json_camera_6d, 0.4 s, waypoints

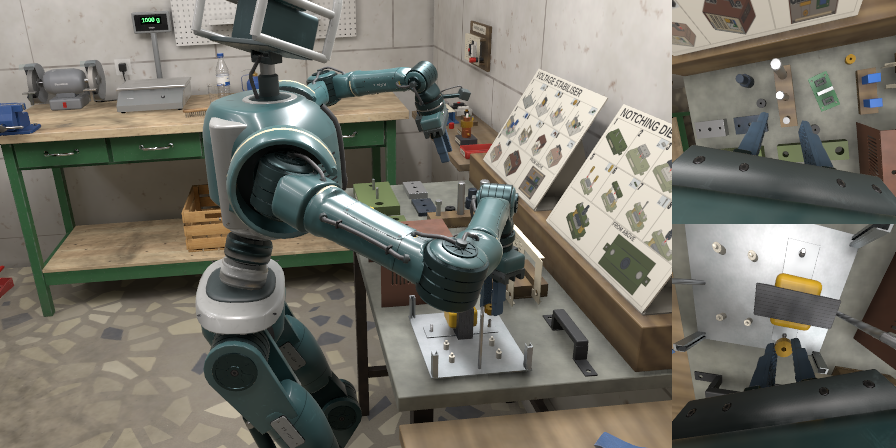R 292 152 1206, 5 92 38, -48 -32 82, 21. L 278 -181 1624, 36 81 47, -25 56 -79, 44. Base. Camera 1524, -4 -92 -38
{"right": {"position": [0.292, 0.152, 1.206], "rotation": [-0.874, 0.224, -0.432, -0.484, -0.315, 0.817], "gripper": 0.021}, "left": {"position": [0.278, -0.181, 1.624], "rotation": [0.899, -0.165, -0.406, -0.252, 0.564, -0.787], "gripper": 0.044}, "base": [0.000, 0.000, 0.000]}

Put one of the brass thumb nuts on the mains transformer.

{"right": {"position": [0.292, 0.155, 1.208], "rotation": [-0.874, 0.224, -0.432, -0.484, -0.315, 0.816], "gripper": 0.016}, "left": {"position": [0.278, -0.181, 1.624], "rotation": [0.899, -0.165, -0.406, -0.252, 0.564, -0.787], "gripper": 0.044}, "base": [0.000, 0.000, 0.000]}
